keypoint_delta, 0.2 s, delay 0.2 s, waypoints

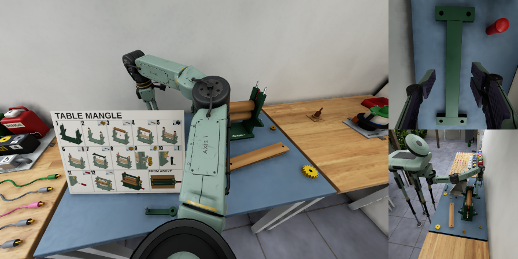R -193 409 563, 13 99 3, 20 0 -98, 57. Base. Camera 513, 0 68 73, 100 0 0

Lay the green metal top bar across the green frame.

R476570495500500500496501499 B500500500
